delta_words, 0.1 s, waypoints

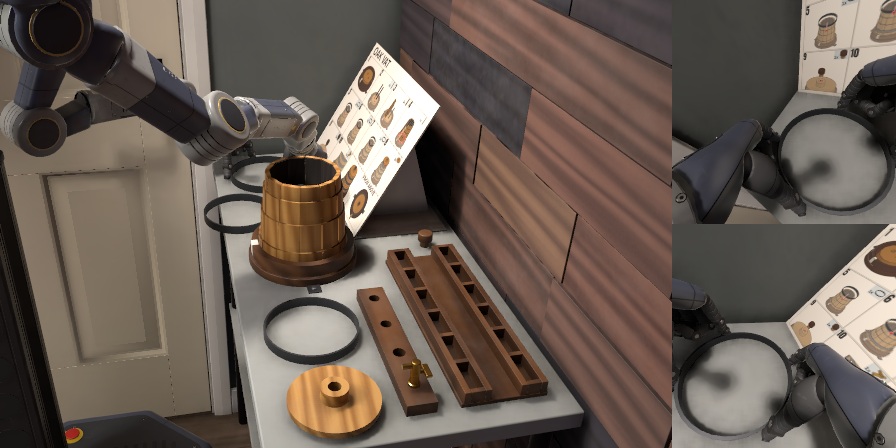R -81 696 1418, -27 95 14, 46 0 89, 66, tips 12 -9 124, 13 100 125, 6 43 74, -10 41 66, -22 39 60. L -200 696 1479, 28 95 -13, -45 1 -89, 64, tips 13 8 124, 13 -99 126, 6 -44 74, -10 -40 66, -21 -39 59. Base. Camera 703, 1 50 87, 100 -3 0

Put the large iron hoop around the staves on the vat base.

R left 4 up 4 away 1 tipaway 0 close 16t504511503i503490503m500500497r500500497l501500497 L right 3 up 4 near 2 tipaway 0 close 17t504491502i502506502m500500497r500500498l501500497 B500500500
